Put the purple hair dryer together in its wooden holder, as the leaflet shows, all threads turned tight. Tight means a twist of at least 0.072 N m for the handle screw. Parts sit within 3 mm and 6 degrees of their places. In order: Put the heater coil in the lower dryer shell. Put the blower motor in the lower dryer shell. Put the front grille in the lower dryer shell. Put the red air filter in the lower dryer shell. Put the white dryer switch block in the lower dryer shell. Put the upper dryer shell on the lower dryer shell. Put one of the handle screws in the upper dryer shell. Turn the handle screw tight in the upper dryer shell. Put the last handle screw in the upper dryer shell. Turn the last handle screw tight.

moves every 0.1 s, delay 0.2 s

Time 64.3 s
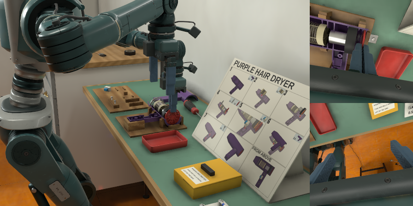C520 R506579488500600500533500406110e459540432 L518625565499600500537500407002e471567623

hold
hold
L500501500500500500510
L500501500500500500506
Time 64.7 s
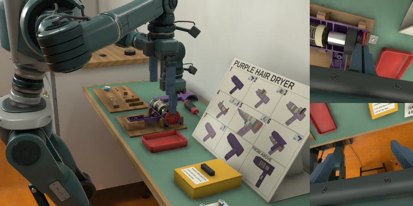C520 R506579488500600500533500406110e459540432 L518626565499600500537500407002e471568623

hold
hold
L500496501
L499488501
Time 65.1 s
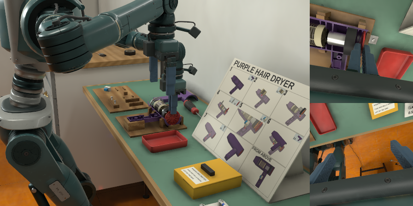C520 R506579488500600500533500406110e459540432 L518626565499600500537500407006e471568623

L495482508499499500500
L487481521499498500500
L479485533500496500540
L473489540500494500540e486499547
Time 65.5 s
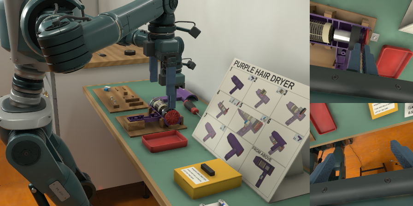C520 R506579488500600500533500406110e459540432 L515620569499600499538500408006e470566629

L470494543500492500538e481500549
L470497544500491501500
L470499545500491501500
L470500545501491500500
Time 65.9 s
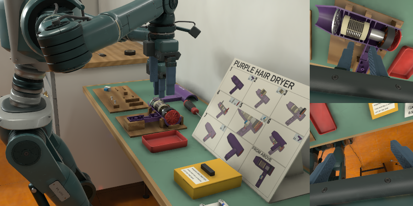C520 R506579488500600500533500406110e459540431 L503616588500600499548499413038e462567650

L470501545501490500500
L470501544500490501500
L470502544500490501500e460495537
L470503544500490501500
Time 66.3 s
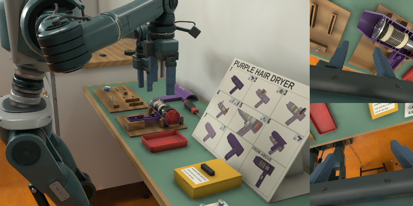C520 R506579488500600500533500406110e459540431 L489616607500600500561500420050e447568669

L470504545500490500500
L470504545501491500500
L470505545501491501500
L470505545500490501500
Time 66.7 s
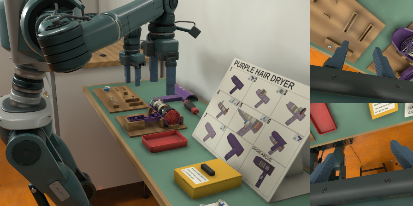C520 R506579488500600500533500406110e459540431 L476617627500600500572500430050e426564683

L471505544500490500500
L470506544500491500500
L470507544501491500500
L471508544501492500500
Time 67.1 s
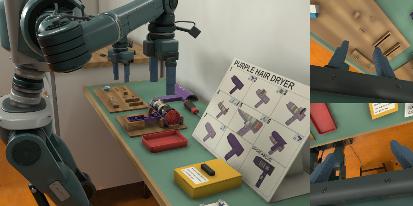C520 R506579488500600500533500406110e459540431 L463620646500600499581500442050e402558690

L473509540500493501500
L476509535500495501500
L482509526
L488508517
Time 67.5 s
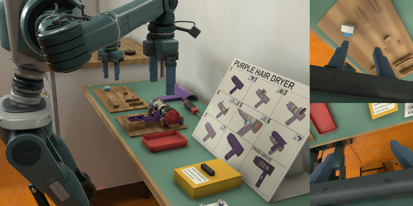C520 R506579488500600500533500406110e459540431 L451623663500600500587500451050e384549690

L494506509
hold
hold
hold
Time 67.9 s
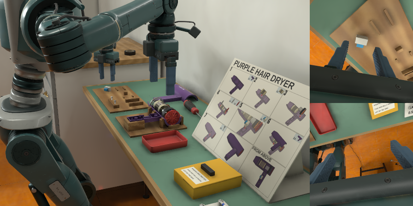C520 R506579488500600500533500406110e459540431 L448626668500600500587500451050e381546689

L500507499
L500514498
L500518499
L500519500
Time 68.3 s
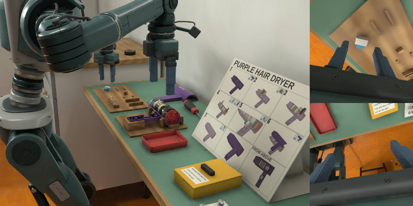C520 R506579488500600500533500406110e459540431 L448629668500600500587500451050e382547689

L500515500
L500509499500501500470
L501505500
hold
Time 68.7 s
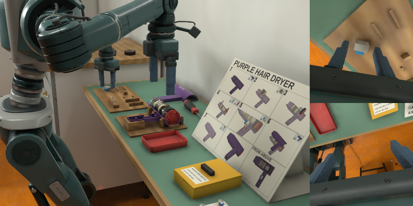C520 R506579488500600500533500406110e459540431 L448635668500600500587500451049e383550690

L500501500
hold
hold
L500491499
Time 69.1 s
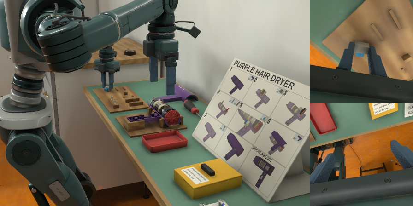C520 R506579488500600500533500406110e459540431 L448636668500600500587500450027e384550690

L502482495500501500500
L508475484500506500500
L514473472500513500500
L520476461500522500500e528511503
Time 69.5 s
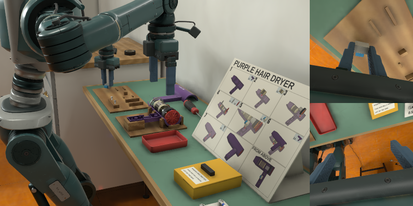C520 R506579488500600500533500406110e459540432 L448631666500600500586500449027e383549690

L522482456500529500500e538515502
L523486455500533500500e544518499
L522490454500534500500e547519496
L523492453500534500500e553518491
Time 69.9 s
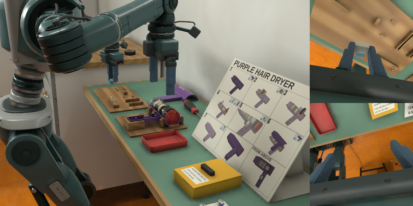C520 R506579488500600500533500406110e459540432 L458621646500600500556500417027e399556690

L523494452499534500500
L524496451499534500500
L523497452500534500500
L523498453500534500500
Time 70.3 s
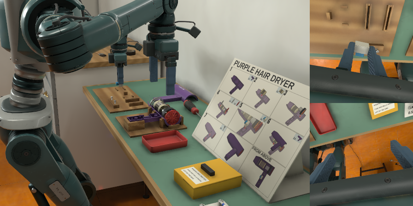C520 R506579488500600500533500406110e459540432 L467618628500600500514500401027e416561687

L523499452499535500500
L522500452499535500500
L523500452500534500500
L523502452500534500500e541498461
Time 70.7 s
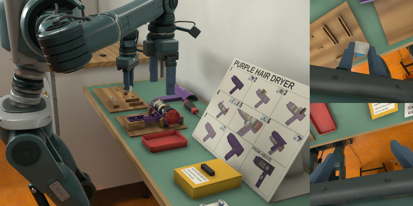C520 R506579488500600500533500406110e459540432 L478617605499600499456499410027e444567671

L523504452500534499500e537496460
L522506454499532499500
L521507455499528500500
L519508460500521500500
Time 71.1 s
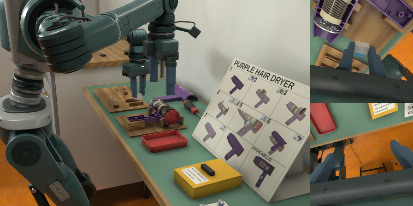C520 R506579488500600500533500406110e459540432 L488619584499600500418499443027e461566653

L515510467500513499500
L510510479499506499500
L505509490
L502506496500500500500
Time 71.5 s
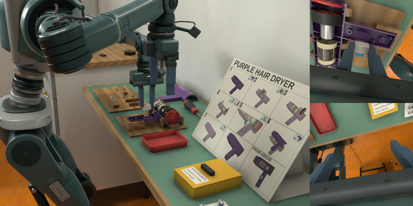C520 R506579488500600500533500406110e459540432 L495623570499600500407499462027e467567639

hold
L500500500
hold
hold
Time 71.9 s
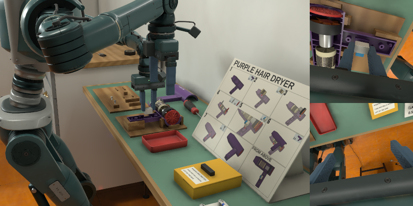C520 R506579488500600500533500406110e459540432 L496625569499600500407499462027e468568638

hold
L499505501
L498509503
L499510502
L500508500
L500506500
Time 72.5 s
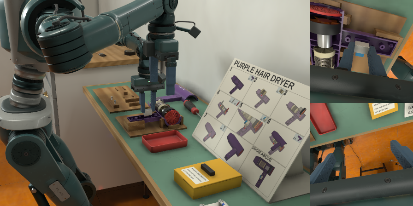C520 R506579488500600500533500406110e459540432 L495627570499600500407499462027e467569638

L500505500
hold
hold
hold
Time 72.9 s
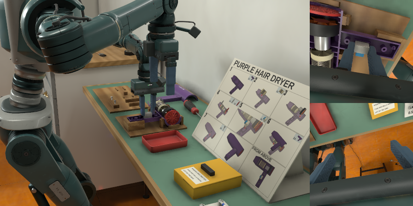C520 R506579488500600500533500406110e459540432 L495630570499600500407499462027e466570638

L500500500499500501510
L500500500499500501505
L500500500500500500500
L500500500
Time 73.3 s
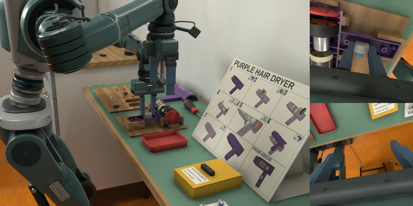C520 R506579488500600500533500406110e459540432 L496630570499600499407498462036e466570638

L500495501
L501487502
L505481511500497500500
L511479526500490500500
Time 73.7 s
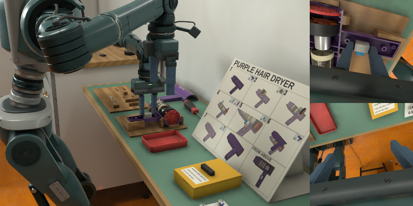C520 R506579488500600500533500406110e459540432 L495628570499600499407499463032e466570639

L515483540500481500534
L518489547500472500500
L520494551501467500500e486493529
L521498552501465501500e486494526
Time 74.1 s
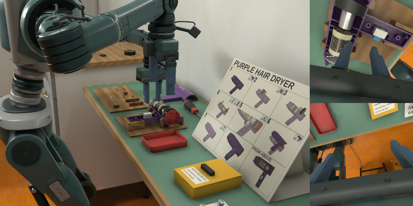C520 R506579488500600500533500406110e459540432 L502620585499600499421499439045e463566649

L521501552500465500500e485498523
L520504552500465500500e485500520
L519505551501465500500
L520507551501465500500
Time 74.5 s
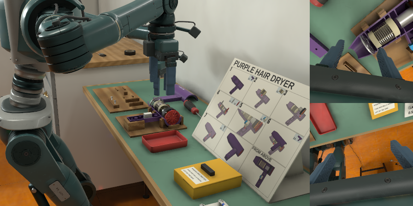C520 R506579488500600500533500406110e459540432 L511620608499600499463499407066e457564660

L520509550501466500500
L520511551500465500500
L517513547500470500500
L514515539501480500500
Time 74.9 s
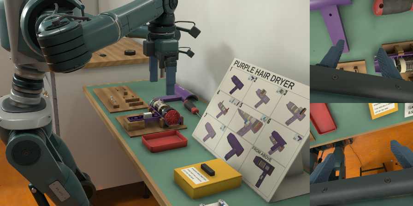C520 R506579488500600500533500406110e459540431 L518623628499600499509499400066e454565663

L511515528501488500500
L507513516
L503509507
L501504502
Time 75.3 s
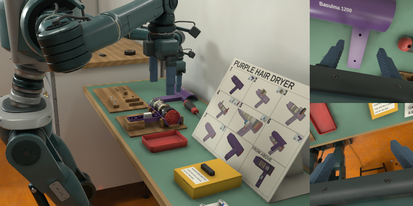C520 R506579488500600500533500406110e459540431 L524629643499600499536500407066e453567663

hold
hold
L501506500500499500500
L501513500500498500500
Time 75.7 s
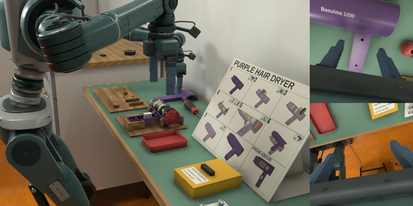C520 R506579488500600500533500406110e459540431 L525631644499600500536500407066e453567662

L500517499
L500518499500499499500
L500514500e501503498
L500509501500500500464
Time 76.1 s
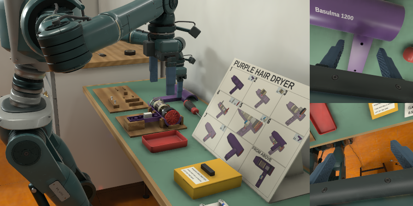C520 R506579488500600500533500406110e459540432 L525637644499600499538500407066e453570661

L501504500
L500503500
hold
hold
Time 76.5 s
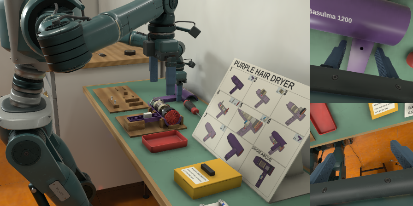C520 R506579488500600500533500406110e459540432 L525640644499600499538500407048e454571660

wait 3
L500500500500500500492
hold
hold
L500491500
L499482498
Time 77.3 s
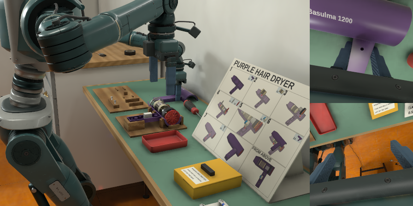C520 R506579488500600500533500406110e459540432 L525640644499600499538500407037e454571660

L496475490
L491474479
L487474468
L484477461
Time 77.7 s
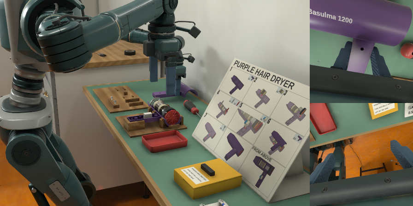C520 R506579488500600500533500406110e459540432 L524632641500600499538500407037e453568662

L482480457e502496500
L481482456e505496497
L480484455
L480486453
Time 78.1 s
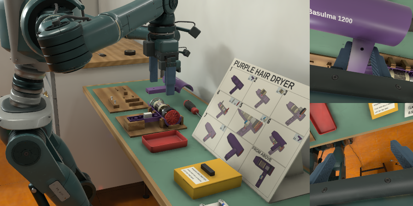C520 R506579488500600500533500406110e459540432 L515622622499600500538500407037e453566663

L481488454
L480489453
L480492454
L480494455
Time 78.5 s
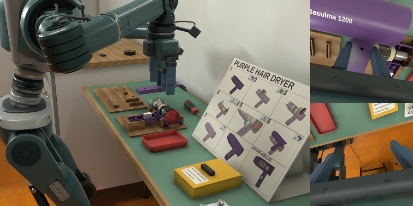C520 R506579488500600500533500406110e459540432 L507617604499600500538500407037e456567659

L482498460
L486503467e509503482
L491507478
L496507490
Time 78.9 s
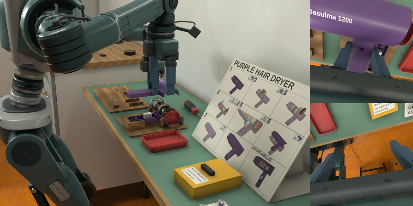C520 R506579488500600500533500406110e459540432 L499615585499600500537500407037e461569650

L498505497
L500502499
hold
hold
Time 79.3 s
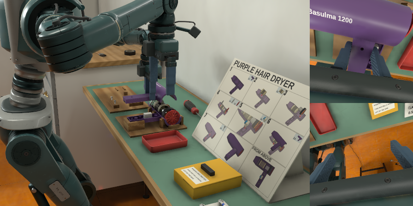C520 R506579488500600500533500406110e459540432 L497618581499600500537500407037e463570646

L503500493
L506501485
L508502480
L508503479499501500500
L506508484
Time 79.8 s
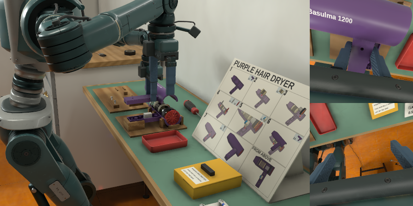C520 R506579488500600500533500406110e459540432 L499618577498600500537500407037e465571641

L503513491
L501514496
L500513499
L500512500
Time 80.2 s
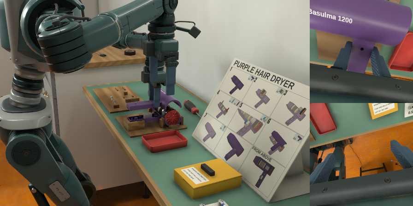C520 R506579488500600500533500406110e459540432 L501622571498600499537500407037e466573636

L500510501
L500508500
L500506500
L500505500
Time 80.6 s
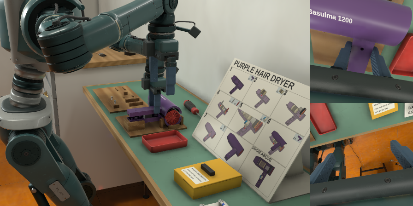C520 R506579488500600500533500406110e459540432 L501627571498600499537500407037e465574636

L500505500
hold
L500501500
hold
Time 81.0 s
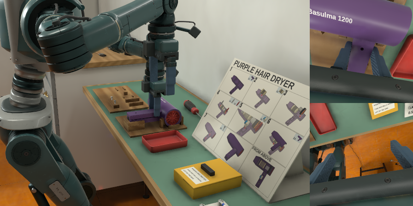C520 R506579488500600500533500406110e459540432 L501630571498600499537500407037e465576636

hold
L500500500500500500513
hold
hold
L500500500
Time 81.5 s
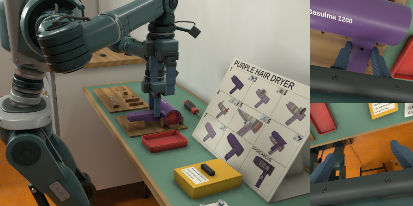C520 R506579488500600500533500406110e459540432 L502630571498600500537500407047e465575635

L500496500
L500488500
L496482506500499500500
L488480514500497500500e497491520
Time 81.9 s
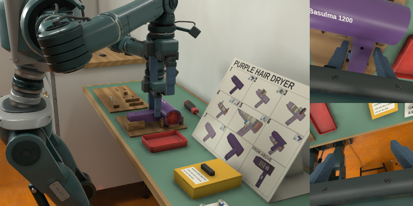C520 R506579488500600500533500406110e459540432 L501627571498600499537500407050e465575636

L479482524500493500473
L472488532500488500500
L468493537500485500500
L466496539500484500500
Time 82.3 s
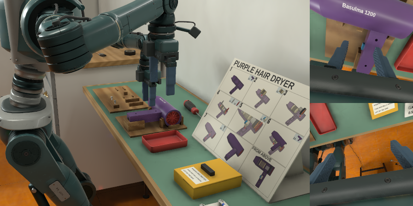C520 R506579488500600500533500406110e459540432 L493620580499600499546500411042e461573648

L465499539500483500500
L466502538500483501500
L466504539501484501500e462499536
L467505538501484501500e460496534
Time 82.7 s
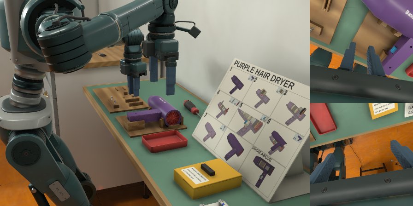C520 R506579488500600500533500406110e459540432 L478619597500600499567499426023e447575665

L470507534501486500500e459497530
L474509529500490500500e462496523
L481509521500494501500
L489509514
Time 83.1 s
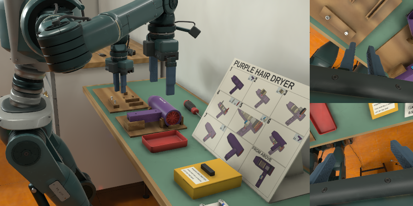C520 R506579488500600500533500406110e459540431 L465622612500600499581500441023e429573678

L495507506
L498503502
hold
hold
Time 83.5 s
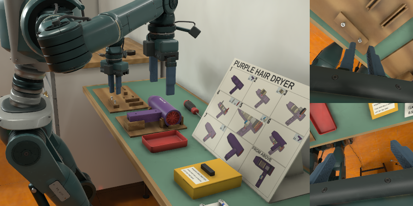C520 R506579488500600500533500406110e459540432 L461625616499600499582500443023e424573680

L499506501
L499512502
L499516501
L499517501
L500513500
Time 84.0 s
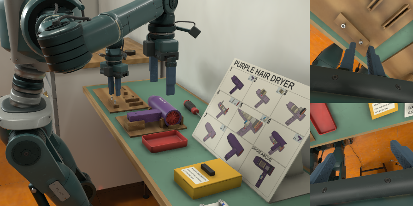C520 R506579488500600500533500406110e459540432 L461627616499600499582501443023e423574680

L500508500501500499476
L500504500
L500502500500500500500
hold
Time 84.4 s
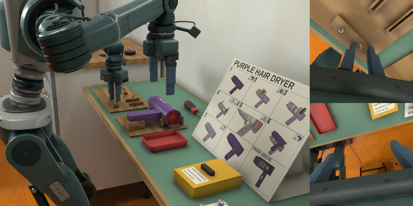C520 R506579488500600500533500406110e459540432 L461633616499600500582501443018e422576680

hold
L500492500
L500483499
L504476492500499500500
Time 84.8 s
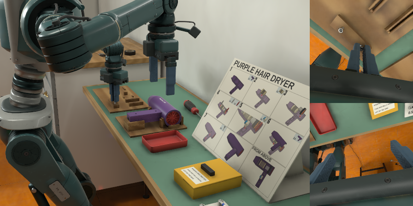C520 R506579488500600500533500406110e459540432 L461633616499600500582501443008e422576680

L508474482500498500500
L514475470500495500500
L519479460500492500500e546506471
L520484456500491500500e550498467
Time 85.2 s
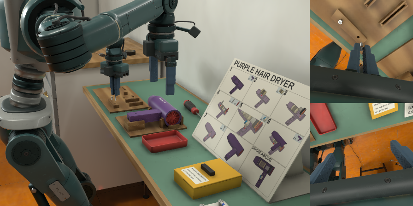C520 R506579488500600500533500406110e459540432 L463623611500600500583500445008e432576675

L521487454499490500500e548493464
L521490453499490500500e542494461
L521493453499490500500e539489460
L522496454500490500500e534490458
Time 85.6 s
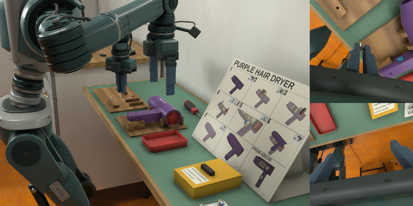C520 R506579488500600500533500406110e459540432 L471617594499600500589501455008e448575664

L521498455500491500500e526497458
L518503460499493499500e517503462
L514507468499495499500e511503470
L509510481
